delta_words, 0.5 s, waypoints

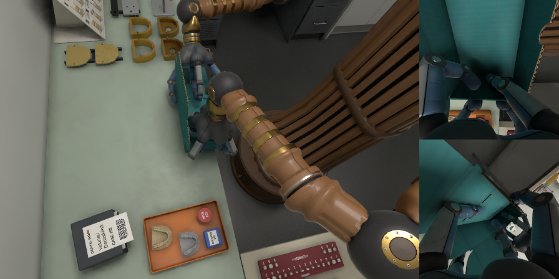R 49 740 493, 17 59 -79, 13 -81 -58, 34, tips 0 -33 178, 74 0 179, 0 20 179, -85 3 179. L 82 742 311, -4 100 -7, 59 8 81, 18, tips 0 2 180, 35 0 132, -2 -36 133, -36 -1 132. Base. Camera 1624, 11 91 40, 99 -12 0

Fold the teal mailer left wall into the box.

R down 7 away 1 tipnear 1 open 14t500486504i496500501m500500500r510503500 L down 9 tipnear 13 tipright 3 close 9t500492495i500500500m501503498r501502499 B500500500
